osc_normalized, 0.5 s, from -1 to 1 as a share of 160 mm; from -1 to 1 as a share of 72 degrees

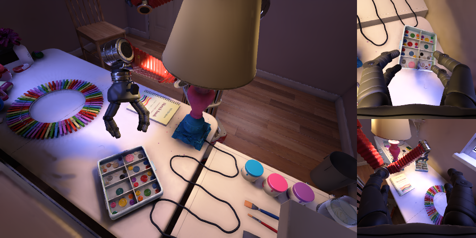R 475 -27 1142, -9 93 -36, 96 17 21, 126, tips 18 -74 147, 18 74 147, -18 74 147, -18 -74 147. L 487 459 898, 2 65 -76, 92 28 26, 69, tips 18 42 147, 18 -43 147, -18 -43 147, -18 43 147. Camera 466 819 1336, -25 -63 -74, -96 28 8

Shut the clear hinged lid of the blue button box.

done
